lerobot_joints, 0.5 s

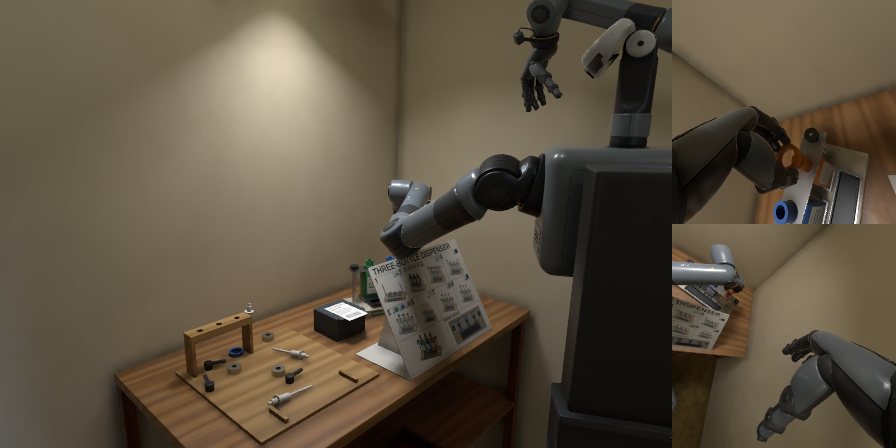R joints 143 30 -81 62 -69 104 -149, 388 117 690, -7 -39 -92, 89 39 -23, 96, tips 17 -13 122, 29 106 123, 6 107 125, -18 107 121. L joints 17 51 -1 88 50 -69 2, 613 485 219, -3 0 -100, -100 3 3, 34, tips 17 -23 123, 26 -74 124, 6 -73 124, -14 -42 57. Torso joints 790. Base. Camera -967 267 653, 93 29 -23, 29 -96 -1
{"right_j1.pos": 143.1, "right_j2.pos": 30.4, "right_j3.pos": -80.7, "right_j4.pos": 62.3, "right_j5.pos": -68.9, "right_j6.pos": 104.4, "right_j7.pos": -148.9, "right_grip.pos": 100, "right_thumb_x.pos": 16.8, "right_thumb_y.pos": -12.8, "right_thumb_z.pos": 121.9, "right_index_x.pos": 29.1, "right_index_y.pos": 106.0, "right_index_z.pos": 123.5, "right_middle_x.pos": 5.6, "right_middle_y.pos": 107.0, "right_middle_z.pos": 124.6, "right_ring_x.pos": -18.0, "right_ring_y.pos": 106.8, "right_ring_z.pos": 121.1, "left_j1.pos": 17.0, "left_j2.pos": 51.3, "left_j3.pos": -1.0, "left_j4.pos": 87.5, "left_j5.pos": 50.3, "left_j6.pos": -68.8, "left_j7.pos": 2.3, "left_grip.pos": 36, "left_thumb_x.pos": 16.9, "left_thumb_y.pos": -22.5, "left_thumb_z.pos": 123.3, "left_index_x.pos": 26.0, "left_index_y.pos": -73.7, "left_index_z.pos": 124.4, "left_middle_x.pos": 5.6, "left_middle_y.pos": -73.2, "left_middle_z.pos": 124.2, "left_ring_x.pos": -13.5, "left_ring_y.pos": -42.3, "left_ring_z.pos": 56.9, "t1.pos": 790.3, "forward.pos": 0.0, "left.pos": 0.0, "turn_left.pos": 0.0}

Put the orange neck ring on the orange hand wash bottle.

{"right_j1.pos": 143.0, "right_j2.pos": 30.4, "right_j3.pos": -80.7, "right_j4.pos": 62.3, "right_j5.pos": -68.9, "right_j6.pos": 104.4, "right_j7.pos": -149.0, "right_grip.pos": 100, "right_thumb_x.pos": 16.8, "right_thumb_y.pos": -12.7, "right_thumb_z.pos": 121.9, "right_index_x.pos": 29.1, "right_index_y.pos": 105.9, "right_index_z.pos": 123.5, "right_middle_x.pos": 5.6, "right_middle_y.pos": 107.0, "right_middle_z.pos": 124.6, "right_ring_x.pos": -18.0, "right_ring_y.pos": 106.8, "right_ring_z.pos": 121.1, "left_j1.pos": 17.3, "left_j2.pos": 49.8, "left_j3.pos": -2.4, "left_j4.pos": 85.5, "left_j5.pos": 49.1, "left_j6.pos": -66.3, "left_j7.pos": 1.6, "left_grip.pos": 20, "left_thumb_x.pos": 17.9, "left_thumb_y.pos": -32.6, "left_thumb_z.pos": 121.1, "left_index_x.pos": 25.1, "left_index_y.pos": -68.1, "left_index_z.pos": 123.6, "left_middle_x.pos": 5.6, "left_middle_y.pos": -68.9, "left_middle_z.pos": 123.2, "left_ring_x.pos": -13.3, "left_ring_y.pos": -41.6, "left_ring_z.pos": 57.6, "t1.pos": 790.3, "forward.pos": 0.1, "left.pos": 0.0, "turn_left.pos": 0.0}
